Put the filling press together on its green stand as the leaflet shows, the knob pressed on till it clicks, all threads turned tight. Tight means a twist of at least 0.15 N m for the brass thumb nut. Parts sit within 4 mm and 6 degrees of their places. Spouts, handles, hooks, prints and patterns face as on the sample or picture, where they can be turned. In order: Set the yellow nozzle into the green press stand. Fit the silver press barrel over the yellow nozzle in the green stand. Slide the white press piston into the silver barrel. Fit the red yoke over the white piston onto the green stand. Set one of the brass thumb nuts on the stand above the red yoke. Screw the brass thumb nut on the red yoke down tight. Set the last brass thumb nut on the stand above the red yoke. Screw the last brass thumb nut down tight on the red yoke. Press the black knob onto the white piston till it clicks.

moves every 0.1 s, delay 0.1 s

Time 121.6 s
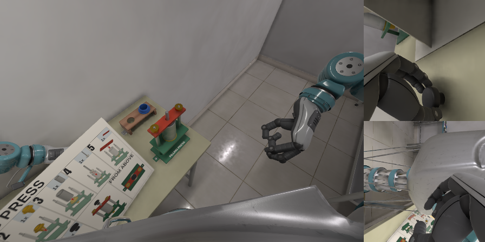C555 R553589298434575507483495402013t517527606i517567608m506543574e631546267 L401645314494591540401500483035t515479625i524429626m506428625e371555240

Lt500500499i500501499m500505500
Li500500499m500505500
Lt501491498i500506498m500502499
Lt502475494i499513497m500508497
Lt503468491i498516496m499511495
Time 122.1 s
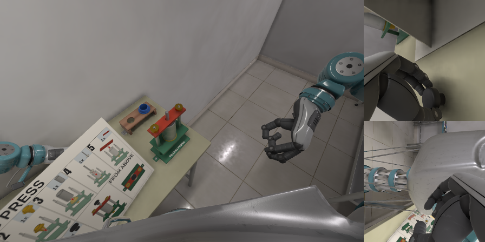C555 R553589298434575507483495402013t517527606i517567608m506543574e631546267 L401645314494591540401500483031t515478624i524432625m506432625e371555240

hold
Li497516496m499512495
Li498517495
Lt503470490m500513495
L500495500t503469489i498518494
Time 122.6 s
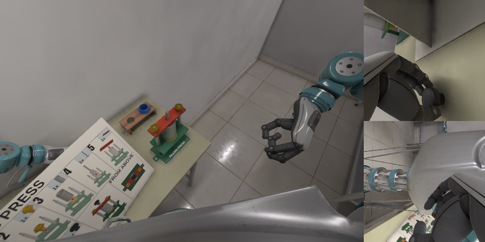C555 R553589298434575507483495402013t517527606i517567608m506543574e631546267 L401645314494591540401500483029t515476624i524432626m506433625e371554240

L500486500t504468489
L501472500500497500500t504468488i497518494m499514494
L503459501500494500500t504467488i497519494
L504450501500492500500t504466488m499515494e492471485
L506446502500493500500t505466487
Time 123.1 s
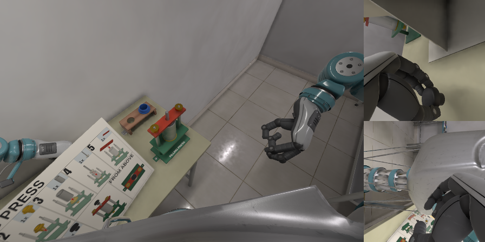C555 R553589298434575507483495402013t517527606i517567608m506543574e632546267 L402632314491591540402500478028t514476624i525432625m506433625e368548237

L509445503500495500500t505465487i496520494
L512445504t505463485i496521493m500516493
L515446506499500499500t505462485m500517493
L519447507499502499500
L523449509500506500500
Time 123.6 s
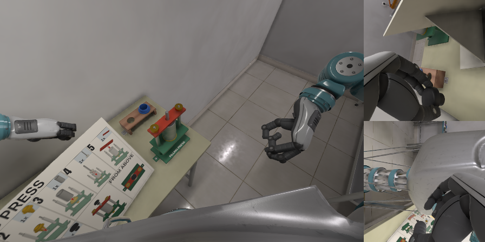C555 R553589298434575507483495402013t517527606i517567608m506543574e631546267 L407604316489592539404500473028t514476624i524432626m506433625e366538230

L527452511500509500500
L532456512500510499500e503490525
L537460513500511499500e505488531
L542465514500513500500e507488536
L545470514500513500500e510490539
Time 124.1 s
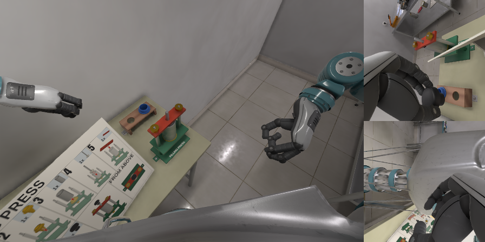C555 R553589298434575507483495402013t517527606i517567608m506543574e631546267 L424580322496591540401500489028t514476624i524432626m507433625e367533239

L548476514500512500500e514490542
L551482513500511499500e517489542
L554488512500510499500
L555493510500508500500
L556497508500507500500
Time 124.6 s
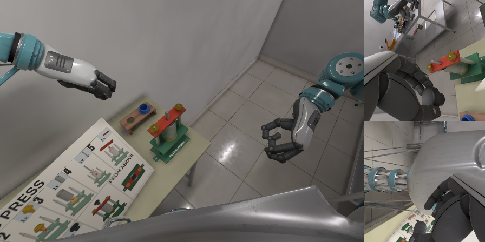C555 R553589298434575507483495402013t517527606i517567608m506543574e631546267 L450570328504592540400500510028t514476624i524432626m507433625e375527260

L556501505501506500500
L555507502501505499500e528496533
L555513500500503499500t506462485i497522492e531497532
L549520498500502500500e530500528
L541528496500502500500e526508523
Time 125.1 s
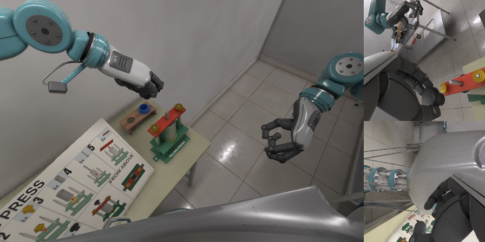C555 R553589298435575507483495402013t517527606i517567608m506543574e631546267 L479574330507592539402500518028t515476624i524432626m507433625e390525279

L527530497e518510515
L513526498
L504517499
hold
hold
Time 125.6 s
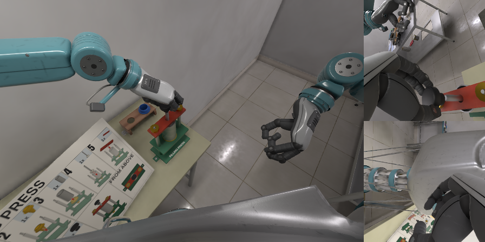C555 R553590298434575507483495402013t517527606i517567608m506543574e631546267 L489586329508592539402500519028t515476624i524432626m507433625e399530287

hold
L500500500
hold
L500501500
L500503499
L501505499
L501506499
L501506500
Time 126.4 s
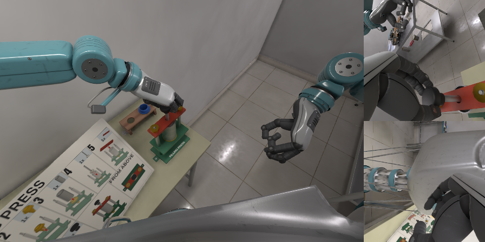C555 R553590298434575507483495402013t517527606i517567608m506543574e631546267 L489587328508592539402500519028t515476624i524432626m507433625e399531287

L500506500
L500505500
L500505500
L500505500
hold
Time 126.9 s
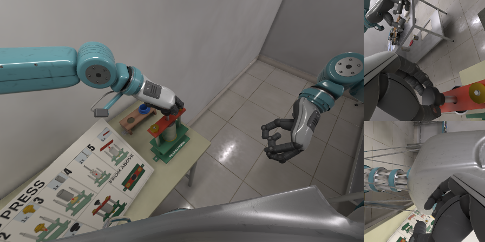C555 R553590298434575507483495402013t517527606i517567608m506543574e631546267 L490590328508592539402500519028t515476624i524432626m507433625e399532287

hold
L499505499
L500508499
L499511499
L499513500
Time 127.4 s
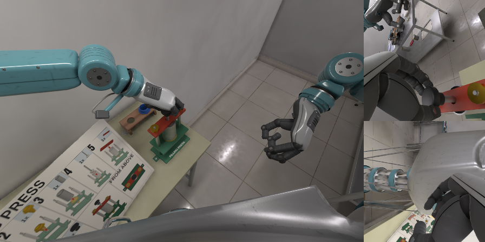C555 R553590298434575507483495402013t517527606i517567608m506543574e631546267 L490591328508591540402501519028t514476624i524433625m507433625e399533287

Lt505461484i497520493
hold
hold
L499508500t503479494i499510497m500508497
L499505500t501500500i500500501m500501500
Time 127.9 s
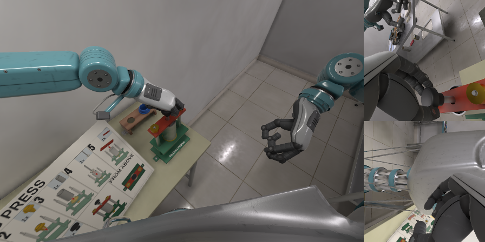C555 R553590298434575507483495402013t517527606i517567608m506543574e631547267 L490592329509591540402501519028t513476624i524433625m506433625e399533287

L499502500t500501500i500499500m500499500
L499500500t500501500i500498500m500498500
L499499500t500501500i500498500m500498500
L499498501t500502500i500497500m500497500
L500492501t501507500i500491500m500491500
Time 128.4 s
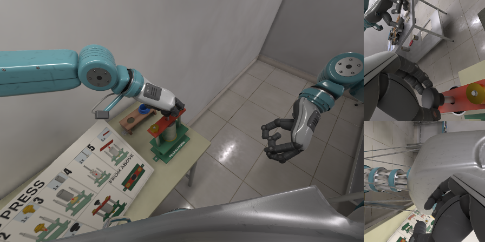C555 R553590298434575507483495402013t517527606i517567608m506543574e631546267 L490591328508592539402500519034t513479624i524430625m506430625e399533287

L499484500t502508500i500489500m500489500
L496474496t502505500i500493500m500493500e494482495
L491467492
L482467484
L475471478
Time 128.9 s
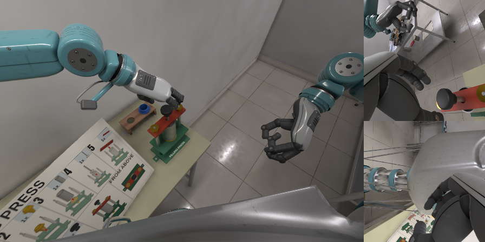C555 R553590298434575507483495402013t517527606i517567608m506543574e631546267 L487579326508592540402500519051t514486624i524421625m506421625e397527285

L472476476t501499500
L474481477
L480487483
L487492489
L494496495
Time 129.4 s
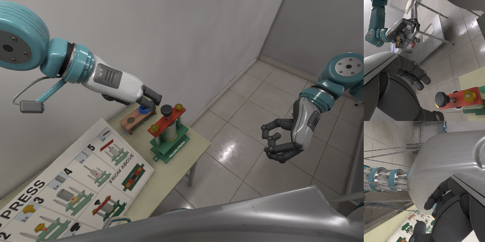C555 R553590298434575507483495402013t517527606i517567608m506543574e631546267 L474569315508591540402500519050t515485624i524421625m506421625e384523273

L498499498
hold
hold
hold
hold
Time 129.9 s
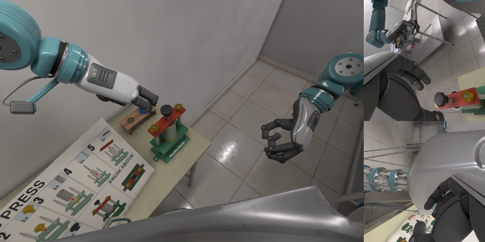C555 R553590298434575507483495402013t517527606i517567608m506543574e631546267 L473569314508592539402500519050t515485624i524421625m506421625e383523271

hold
hold
hold
hold
hold
